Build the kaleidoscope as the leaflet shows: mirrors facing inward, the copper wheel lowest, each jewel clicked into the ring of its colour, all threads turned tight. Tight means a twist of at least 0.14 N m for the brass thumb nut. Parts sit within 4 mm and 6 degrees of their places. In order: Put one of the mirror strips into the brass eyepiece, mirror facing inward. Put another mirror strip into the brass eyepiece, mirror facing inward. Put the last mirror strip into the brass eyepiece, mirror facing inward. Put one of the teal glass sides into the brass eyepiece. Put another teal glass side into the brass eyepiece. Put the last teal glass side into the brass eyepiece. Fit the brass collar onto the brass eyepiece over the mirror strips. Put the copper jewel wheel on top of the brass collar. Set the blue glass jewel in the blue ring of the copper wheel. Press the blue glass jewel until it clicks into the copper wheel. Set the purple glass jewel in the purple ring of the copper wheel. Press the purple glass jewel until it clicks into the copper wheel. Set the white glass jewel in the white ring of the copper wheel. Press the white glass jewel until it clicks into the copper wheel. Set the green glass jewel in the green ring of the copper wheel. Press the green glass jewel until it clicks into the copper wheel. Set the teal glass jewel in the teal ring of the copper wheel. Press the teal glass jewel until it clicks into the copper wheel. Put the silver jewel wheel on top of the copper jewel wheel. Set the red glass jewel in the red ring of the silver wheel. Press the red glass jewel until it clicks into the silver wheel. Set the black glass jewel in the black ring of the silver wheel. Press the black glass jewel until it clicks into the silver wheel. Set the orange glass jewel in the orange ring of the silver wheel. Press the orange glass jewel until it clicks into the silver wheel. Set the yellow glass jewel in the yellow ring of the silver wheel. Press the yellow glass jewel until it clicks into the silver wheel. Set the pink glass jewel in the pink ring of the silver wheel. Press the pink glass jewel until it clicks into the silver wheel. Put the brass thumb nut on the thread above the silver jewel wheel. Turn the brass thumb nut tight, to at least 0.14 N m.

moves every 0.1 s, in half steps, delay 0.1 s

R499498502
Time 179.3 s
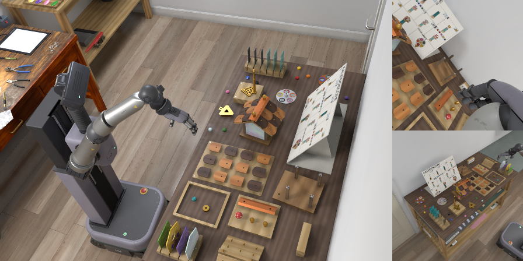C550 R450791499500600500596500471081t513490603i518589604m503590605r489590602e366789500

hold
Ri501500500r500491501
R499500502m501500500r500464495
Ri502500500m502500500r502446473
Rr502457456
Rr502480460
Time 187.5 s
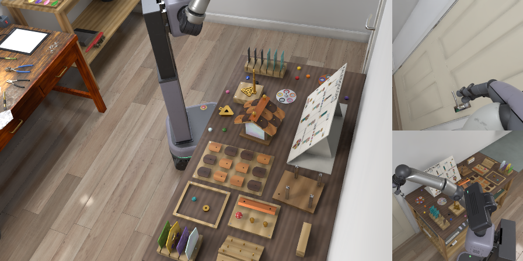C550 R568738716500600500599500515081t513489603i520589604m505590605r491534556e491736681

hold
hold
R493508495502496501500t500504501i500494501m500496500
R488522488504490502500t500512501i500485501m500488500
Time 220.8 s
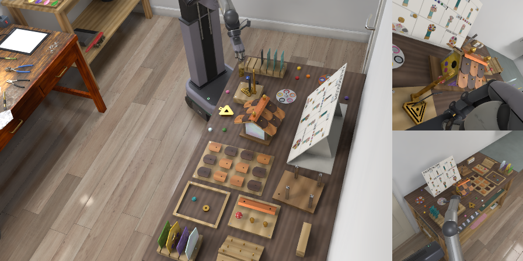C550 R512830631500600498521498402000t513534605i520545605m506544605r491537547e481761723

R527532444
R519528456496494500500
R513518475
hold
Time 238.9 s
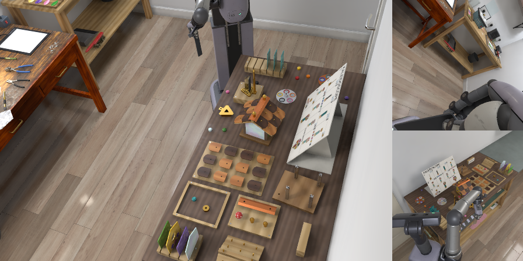C550 R460810659512599512432500573000t512534604i520545605m505546605r491536547e481752710

R571502418494400504500
R593496403492374503500
R615486393488352501500
R632472392489338500500e516494522
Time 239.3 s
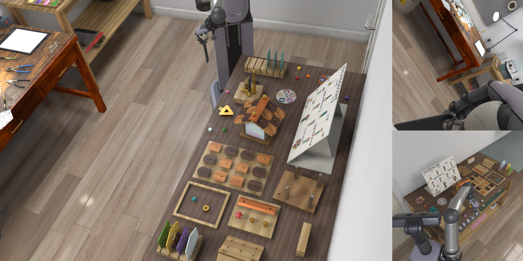C550 R470810645503599513403500525000t512534604i520545605m505546605r491536547e486753709

R643454399488330497500e490484524
R642436410490332493500e464482517
R632422423491344492500e445484502
R616414435491360490500e433494484
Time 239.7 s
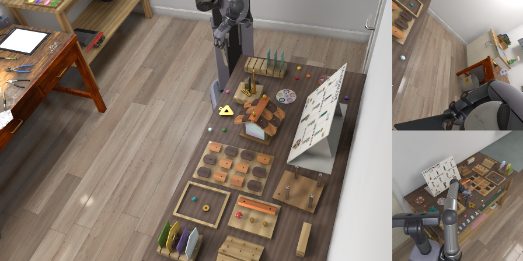C550 R494803628495600507425501434000t512534604i520545605m505546605r491536547e487752711

R598412447493380490500e434506467
R578414458495400491500e443518455
R558422467497420492500e459524454
R539434476499440493500e475524456
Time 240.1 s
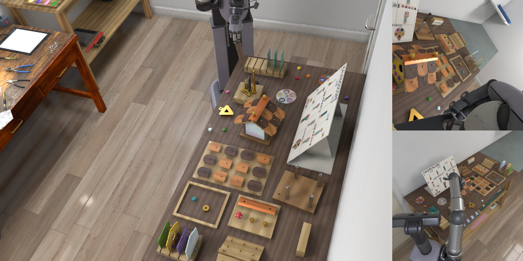C550 R511787618497600501490501400000t512534604i520545605m505546605r491536547e475753705

R527450483498458495500e488522467
R517464490500474496500e495518476
R511478494499484497500
hold
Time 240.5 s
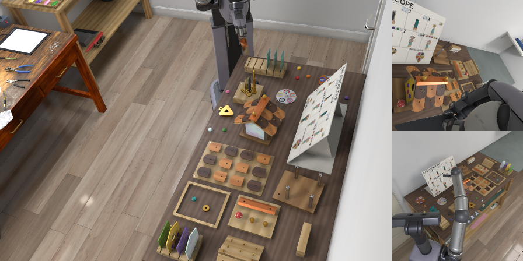C550 R515780615500600500510500401000t512534604i520545605m505546605r491536547e474757700

Rt502511496i498492497r500501500
hold
hold
B500497503
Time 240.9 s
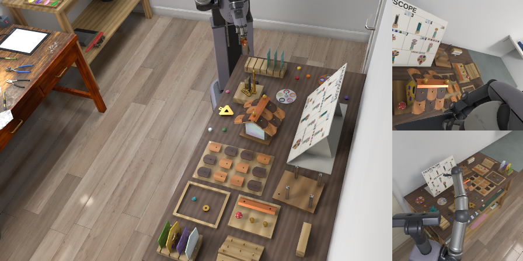C550 R515780615500600500512500401000t512534604i520545605m505546605r491536547e474757700

R501498503 B502490511
B504478522
B507466534
B509456545
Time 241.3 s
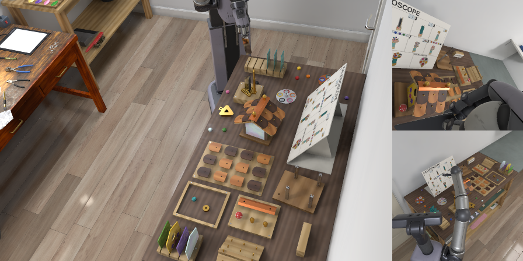C550 R517779614500600500517500402000t512534604i520545605m505546605r491537547e470757695

B512448554
B513441560
B514437565
B515435568
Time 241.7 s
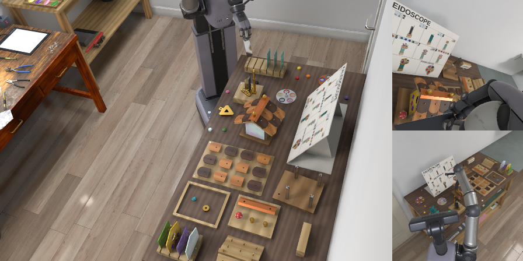C550 R519779609500600500534500406000t512534604i520545605m505546605r491537547e459757681

B516435568
B515436565
B513441561
B512447555
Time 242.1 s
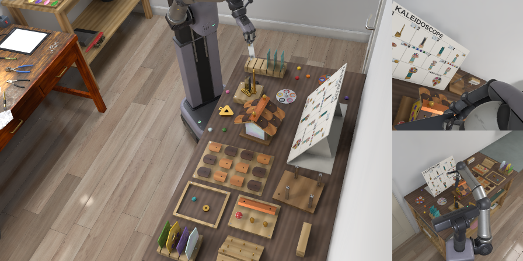C550 R522780603500600500550500413000t512534604i520545605m505546605r491537547e452757667

B510456547
B507465536
B505476525
B502487513
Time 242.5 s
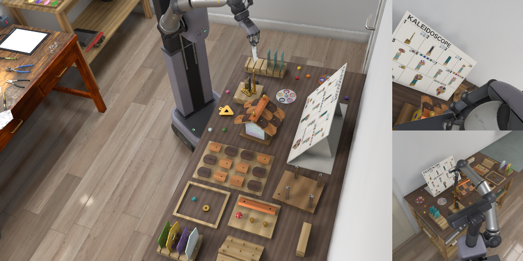C550 R525780600500600500560500420000t512534604i520545605m505546605r491537547e448757654

hold
hold
hold
hold
